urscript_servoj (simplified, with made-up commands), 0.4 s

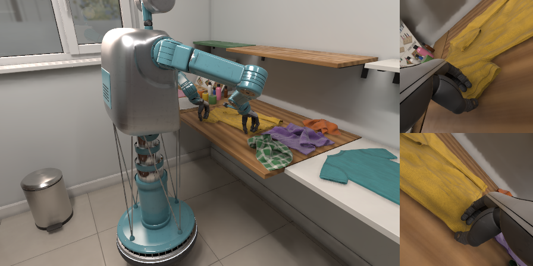R joints 77 47 -109 107 22 -53 87, 488 -198 796, 1 0 -100, 100 9 1, 27, tips 15 25 124, 21 68 125, 4 68 125. L joints 64 23 -104 116 20 -103 123, 378 88 796, 0 0 -100, -91 -41 -1, 27, tips 15 -25 124, 21 -67 125, 4 -68 125. Torso joints 313. Base. Camera -313 -1118 1328, 44 80 -41, 87 -49 -2
right: servoj([1.3436, 0.8118, -1.9057, 1.8690, 0.3774, -0.9302, 1.5251])
right: rq_move(182)
right: set_thumb([0.015, 0.025, 0.124])
right: set_index([0.021, 0.068, 0.125])
right: set_middle([0.004, 0.068, 0.125])
left: servoj([1.1178, 0.3949, -1.8154, 2.0200, 0.3447, -1.7926, 2.1468])
left: rq_move(183)
left: set_thumb([0.015, -0.025, 0.124])
left: set_index([0.021, -0.067, 0.125])
left: set_middle([0.004, -0.068, 0.125])
set_torso([0.313])
set_base([0.000, 0.000, 0.0000])

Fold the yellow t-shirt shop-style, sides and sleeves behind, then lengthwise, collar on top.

right: servoj([1.3401, 0.8141, -1.9065, 1.8757, 0.3768, -0.9344, 1.5270])
right: rq_move(210)
right: set_thumb([0.015, 0.030, 0.124])
right: set_index([0.021, 0.062, 0.125])
right: set_middle([0.004, 0.063, 0.125])
left: servoj([1.1120, 0.3923, -1.8177, 2.0194, 0.3433, -1.7928, 2.1495])
left: rq_move(255)
left: set_thumb([0.019, -0.060, 0.110])
left: set_index([0.020, -0.045, 0.117])
left: set_middle([0.004, -0.055, 0.120])
